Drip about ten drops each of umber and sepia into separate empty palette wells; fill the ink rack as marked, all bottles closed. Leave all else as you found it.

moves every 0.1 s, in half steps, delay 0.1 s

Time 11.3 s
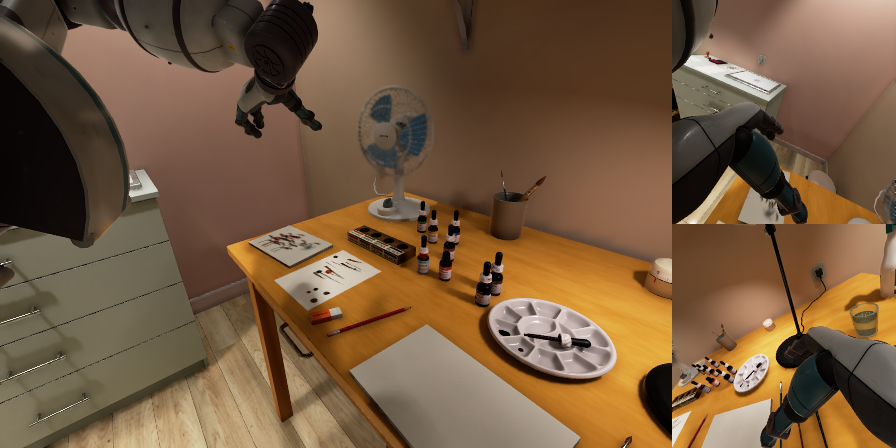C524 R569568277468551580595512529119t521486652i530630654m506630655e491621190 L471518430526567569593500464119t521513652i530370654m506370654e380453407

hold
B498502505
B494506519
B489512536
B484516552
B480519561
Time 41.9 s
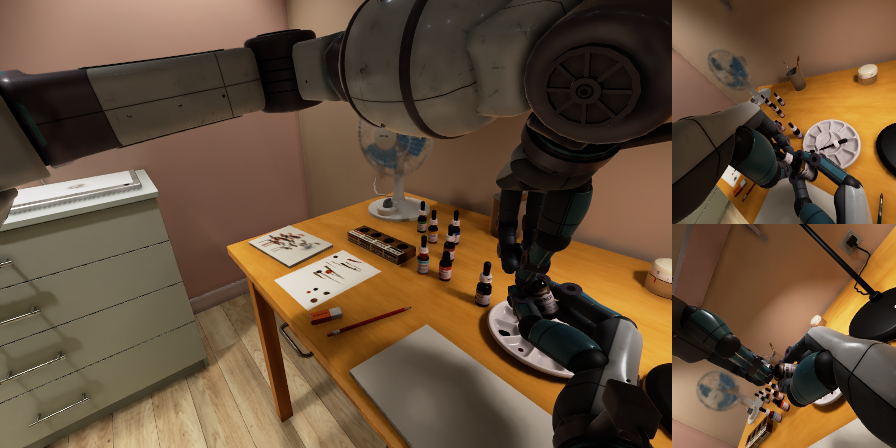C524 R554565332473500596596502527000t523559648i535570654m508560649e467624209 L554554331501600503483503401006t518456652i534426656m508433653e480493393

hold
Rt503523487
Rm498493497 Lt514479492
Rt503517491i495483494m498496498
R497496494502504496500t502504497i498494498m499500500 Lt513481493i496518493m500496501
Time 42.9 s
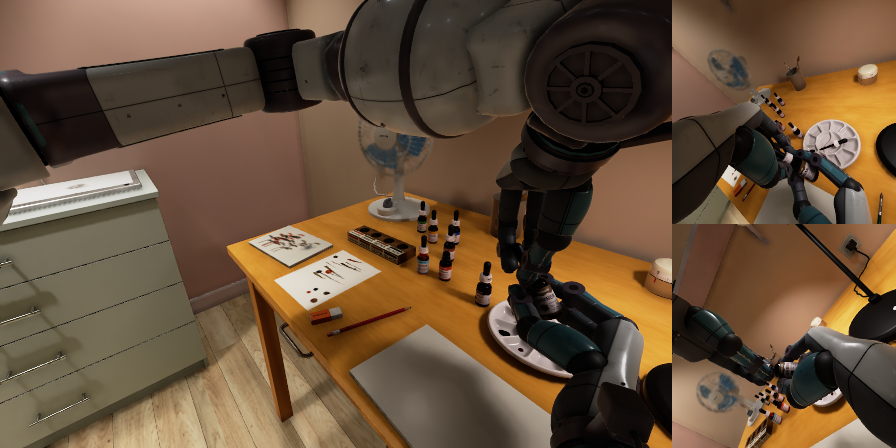C524 R553565332474500597597501526000t525558648i536575655m507561649e466624209 L554553331501600503483503401006t519456652i536426656m508432654e480493393

Rt498488502i499503499m500511502
Rt498482503i499508499m501516503
Rt498480504i499512499m502518504
Rt499481503i498515499m502517503
Rt499484502i497517499m501514501 Lt507487496i496515495m500504497
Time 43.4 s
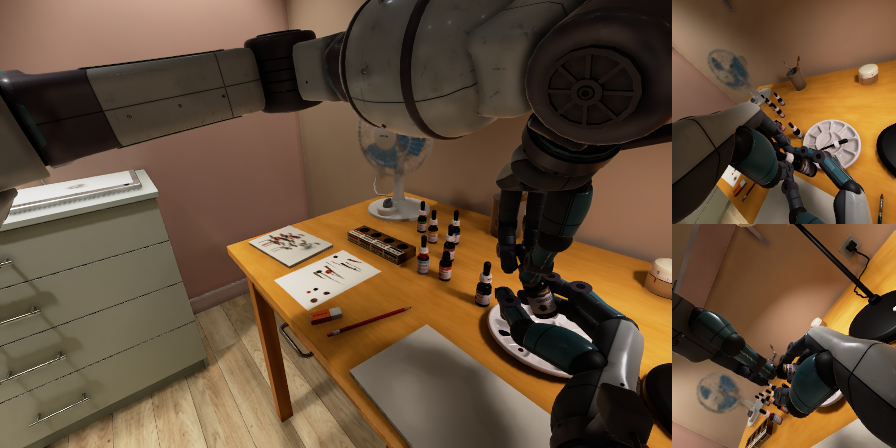C524 R553564331475500597597500525026t523537652i535586654m508580653e466625209 L555554331501600503484503401008t523457653i535425656m509430655e480493393

Ri498507501m501509500 Lt503492498i497511496m500502498
Ri500499501m500505500
Lt502493498m500499500
Rt500499500 Lt502492498
Li498510497
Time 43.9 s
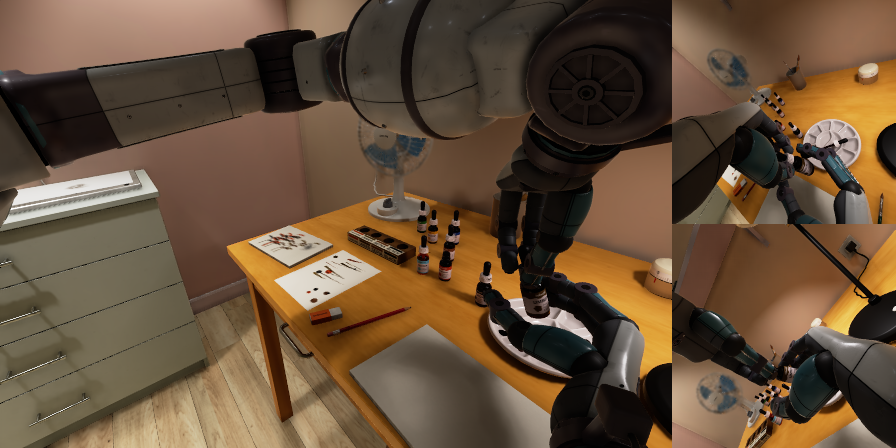C524 R553564331475500597597500525048t522525653i534593654m509592654e466625209 L554554331501600503484503401009t523459653i534426655m509432653e480493393

R502500501
hold
hold
hold
R503500499
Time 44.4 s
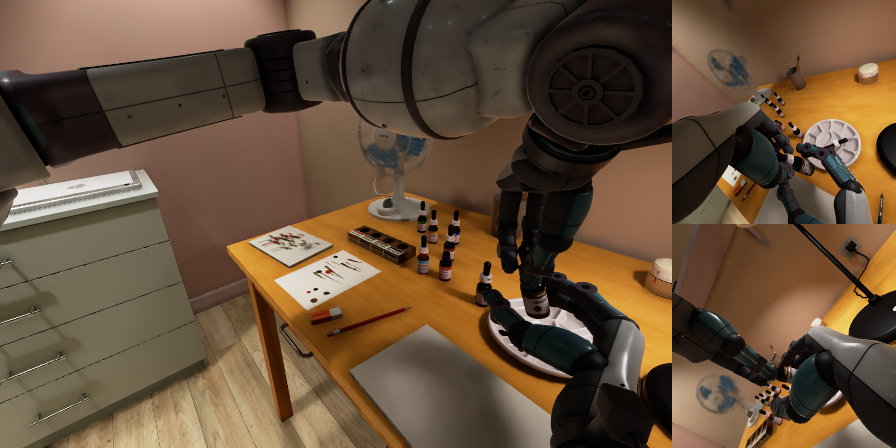C524 R553564332475500597597500525048t522524653i534593654m509592654e466625209 L554554331501600503484503401010t522459654i534426656m509432653e480493393

hold
hold
hold
R502500501
hold
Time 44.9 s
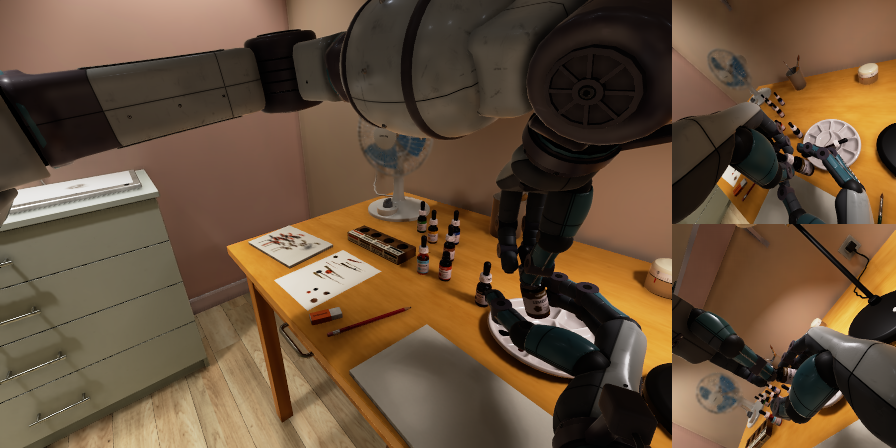C524 R554564331475500597597500525048t522524653i534593654m509592654e466624209 L554554331501600503484503401010t522459654i534426656m509432653e480493393

hold
hold
R501500494
R502500488
R506500476
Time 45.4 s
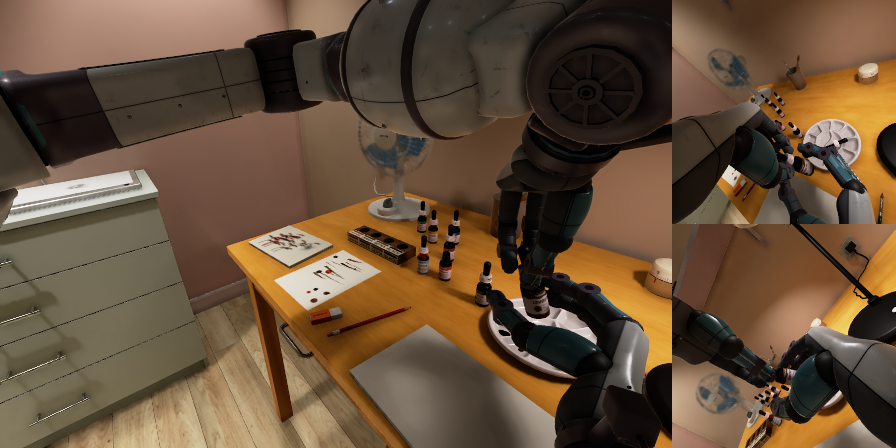C524 R554564331475500597597500525048t522524653i534593654m509592654e466624209 L554554331501600503484503401010t522459654i534426656m509432653e480493393

R508502468
R511504463
R511504463
R511506472
R508506481
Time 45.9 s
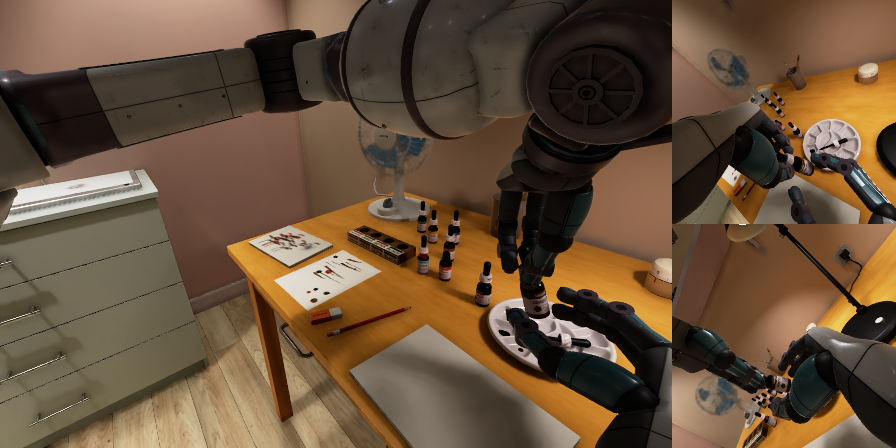C524 R557565322475500597597500525048t522524653i534593654m509592654e467623200 L554554331501600503484503401010t522459654i534426656m509432653e480493393

R505504491
hold
hold
R500500500502500501500 L500500500502502501500e501478494
L501500498504504505500e505466487
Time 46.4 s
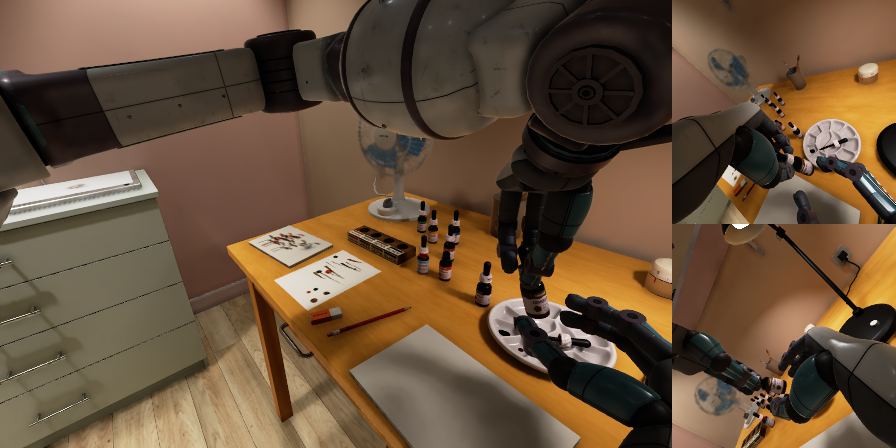C524 R558566320475500597597500525048t522524653i534593654m509592654e467622198 L554554331501600503484503401010t522459654i534426656m509432653e480493393

L502498496508506511500t503490498i498510497e509454480
Re501502503 L502500496510508515500t503491498e513444468
R500500500 L504500497513512518500t503490498e516436458
L502504496516514520500t503488497i498511497m500501500e517438452
L504500497515514519500t503487496i498511496e514434449
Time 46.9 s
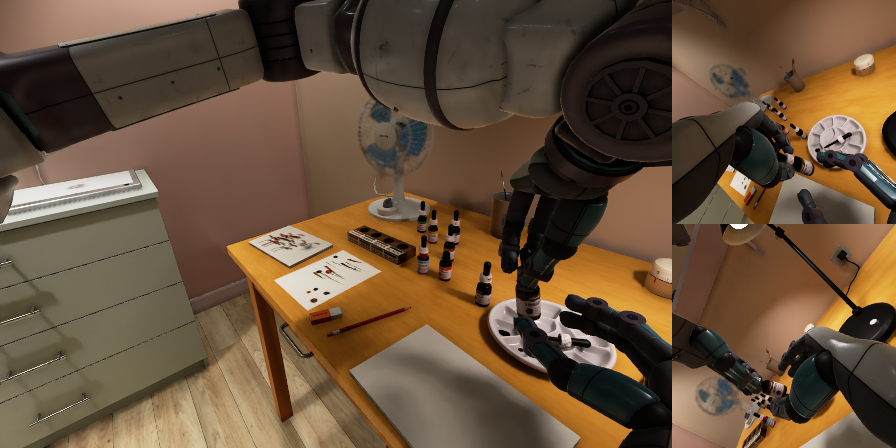C524 R557566320475499597597500525048t522524653i534593654m509592654e467622198 L554554331488599513475509404010t522459654i534426656m509432653e483481387

L502502496511512517500t504485496i497513496m500502499e511446454
L503498499509508512500t504484495i497514495m500503499e509458462
L501500498507506508500t504486496i497513495m500502499e506470472
Lt504488497i498512496m500501500
hold
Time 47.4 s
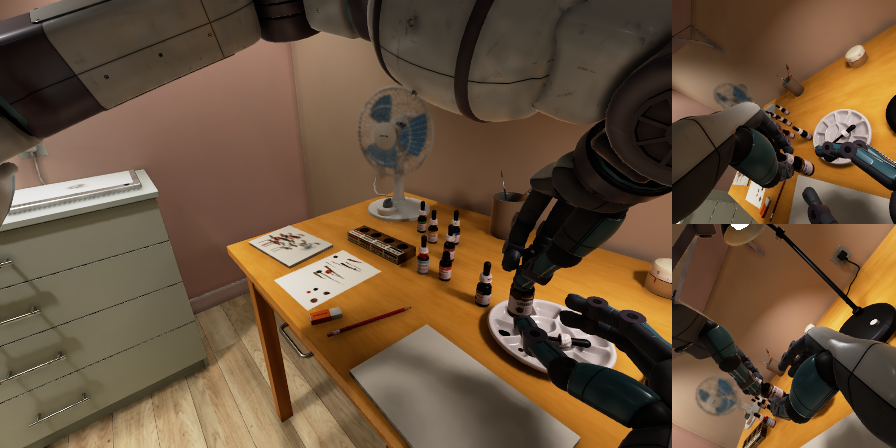C524 R557566320475499597597500525048t522524653i534593654m509592654e467622198 L554555331478595523465515407008t522458653i534426656m509433652e486468375

hold
Li497512496
hold
hold
R497500505
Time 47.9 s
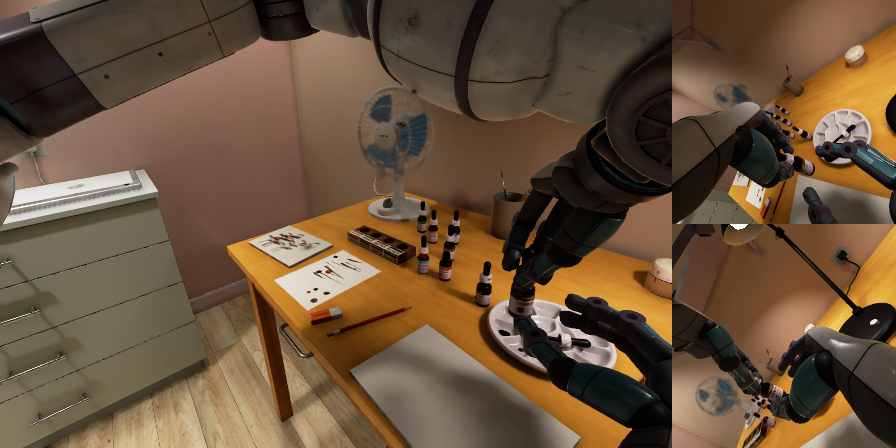C524 R557566320475499597597500525048t522524653i534593654m509592654e467622198 L554554331478595523465515407009t522459654i534426656m509433653e486467375

R494500515
R492500527
R490500535
R489502533t500503500i500496500m500496500
R494502524t500504500
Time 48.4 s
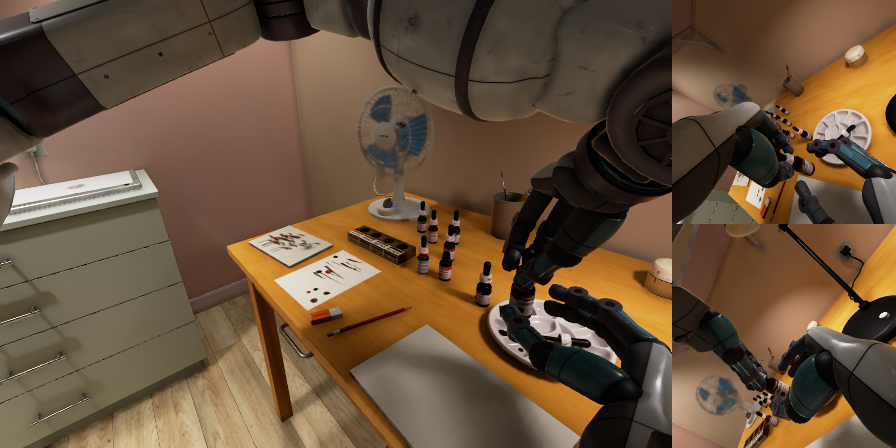C524 R555566327475499597597500525048t522524653i534593654m509592654e467623202 L555554331478595523465515407009t522459654i534426656m509433653e486467375

R498500512i500496500m500496500 L500500500
Rt499503500i500496500m500496500
Rt499503500i500496500m500496500
Ri500496500m500496500
Rt500503500i500496500m500496500
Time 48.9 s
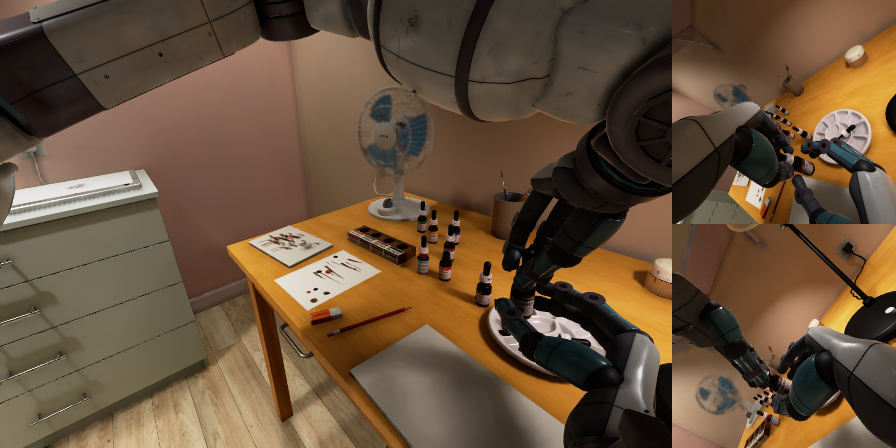C524 R555566329475499597597500525036t521529653i534586654m509585654e466624206 L555555331478595523465515407009t522459654i534426656m509433653e486467375

Rt500503500i500496500m500496500
Rt500503500i500496500m500496500
Rt500503500i500496500m500496500
Rt500503500i500496500m500496500
Rt500504500i500496500m500496500
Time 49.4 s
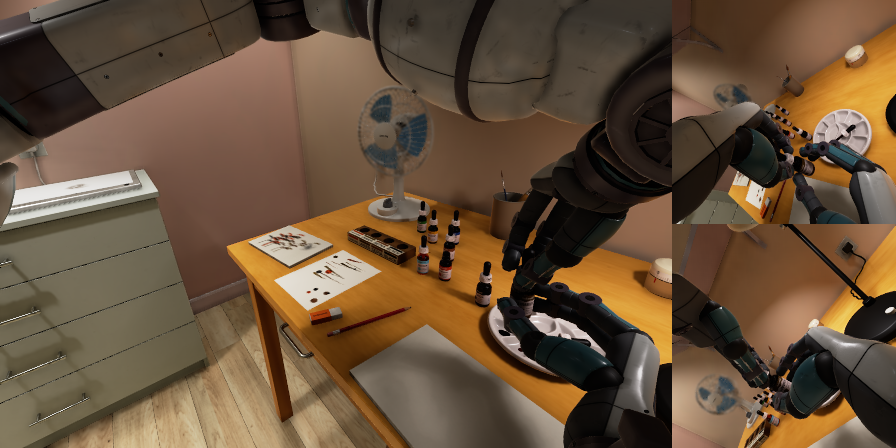C524 R555566329475499597597500525026t521533653i534580654m509580654e466624206 L555555331478595523465515407009t522459654i534426656m509433653e486467375

Rt500504500i500496500m500496500
Rt500499500i500496500m500501500
Rt500504499i500499500m500498499
Rt501517496i499494498m500493497
Rt503529491i498488496m499487495
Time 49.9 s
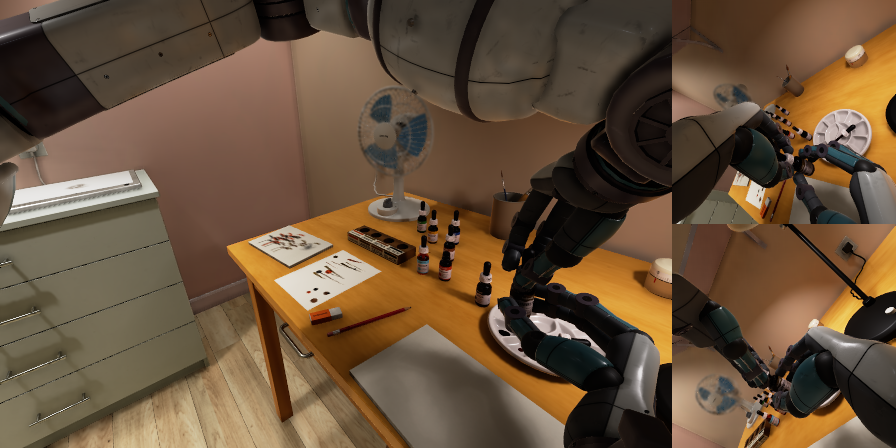C524 R555566329475499597597500525023t521534653i534577655m509577654e466624205 L554555331478595523465515407009t522459654i534426656m509433653e486467375

Rt504532489i497486495m499485494
Rt504532489i497484495m499484494
Lt504489497i498511496
R500500500 L500500500500504500500t502495499i499505499
Rm499485493 L500500500500508500500t500501500i500499500m500499500
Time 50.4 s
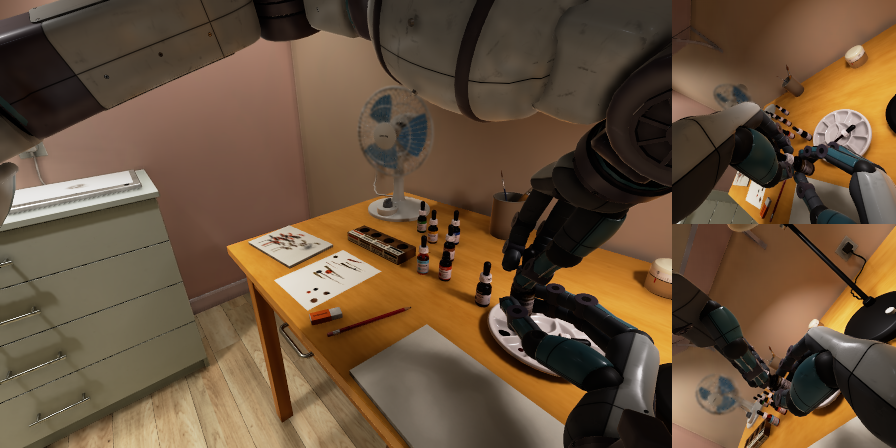C524 R555566329475499597597500525019t521537653i533576655m509576654e466624205 L555555331478595523465515407009t522459654i534426656m509433653e486467375

hold
L498500499500502500500t500501500
Lt500501500i500499500m500498500
Lt500502500i500498500m500497500
L500498500496510498500t500505499i499494499m500492500
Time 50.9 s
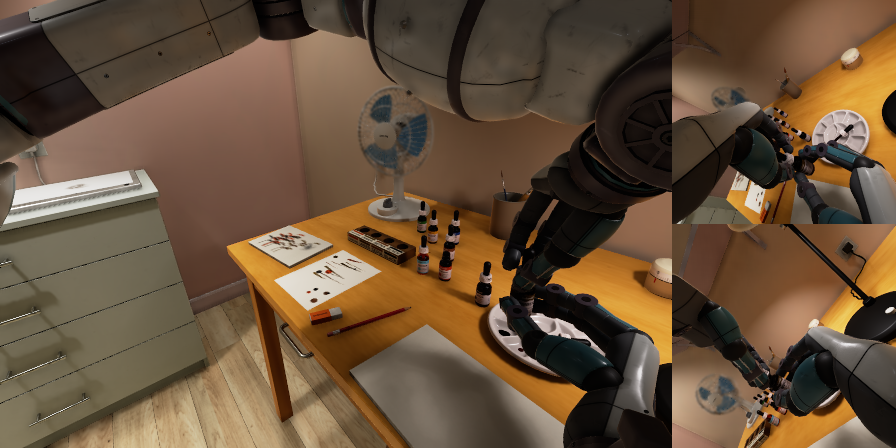C524 R555566329475499597597500525019t521537653i533576655m509576654e466624206 L555555331479595524462515409013t522461654i535423656m509431653e485467376

L497498501494524494500t500507499i499492498m500487501
L496494503489546492500t500507500i499493499m500488502e455482553
L495488502482568490500t500504500i500497500
L494480503477586492500e402490611
L495474504473598495500i500501500e382508625
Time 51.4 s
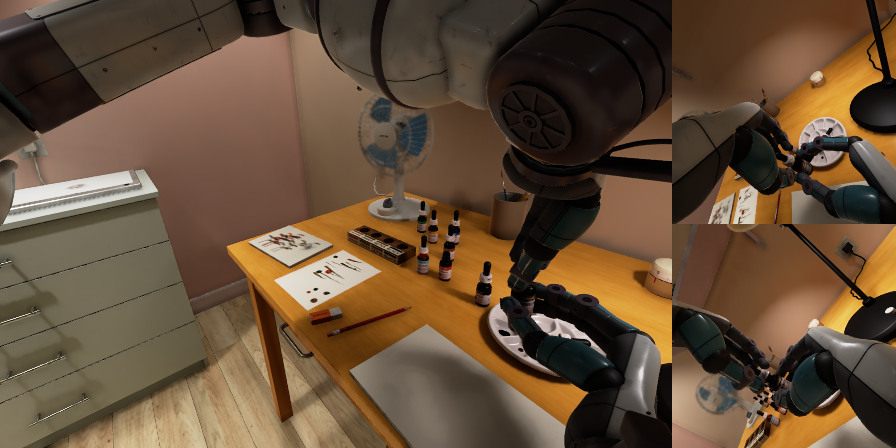C524 R555566329475499597597500525019t521537653i533576655m509576654e466624205 L555553331493598520429509430031t522468653i534415655m509417655e477464387

L498472504474598497500m500499500e384528617
L501476503478590502500e400536596
L504480502483582502500e419528570
L504486500486574501500e441520546
L504490500489568503500e462522532
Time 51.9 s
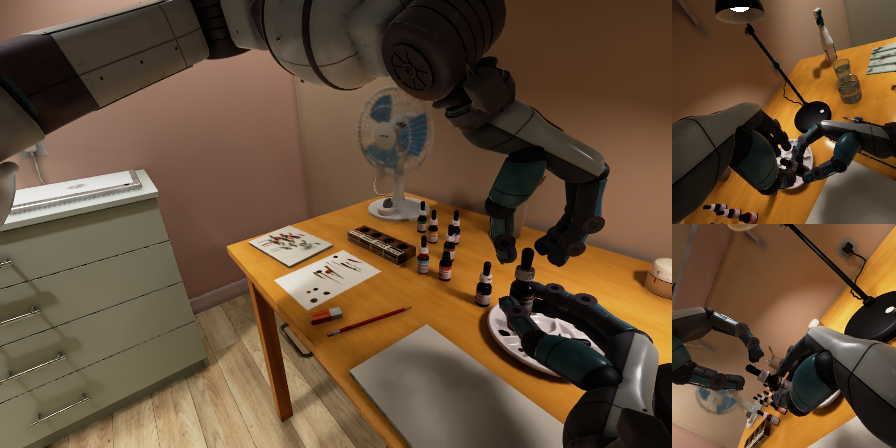C524 R555566329475499597597500525019t521537653i533576655m509576654e466624206 L555547331501600505400501504031t522468653i534416655m509416655e451468412

L503492499492564502500e480534524
L504494500495562502500e491544520
L504500502496562503500
L502500501497560501500
L502500501497548501500e509552509
